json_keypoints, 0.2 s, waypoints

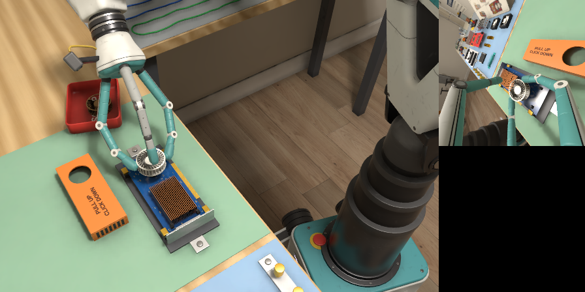R 470 -56 68, -10 78 -62, 8 -61 -79, 49, tips 0 -30 200, 28 15 199, -28 15 200. Camera 488 399 630, -18 -61 -77, -96 27 0
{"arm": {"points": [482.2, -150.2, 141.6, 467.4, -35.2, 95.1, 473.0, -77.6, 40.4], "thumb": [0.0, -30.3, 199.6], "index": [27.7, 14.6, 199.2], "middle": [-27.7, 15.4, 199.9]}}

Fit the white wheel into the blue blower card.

{"arm": {"points": [482.2, -152.3, 136.8, 467.8, -42.1, 84.0, 472.0, -75.6, 41.1], "thumb": [0.0, -30.7, 199.4], "index": [21.5, 13.4, 197.9], "middle": [-20.8, 13.8, 198.9]}}
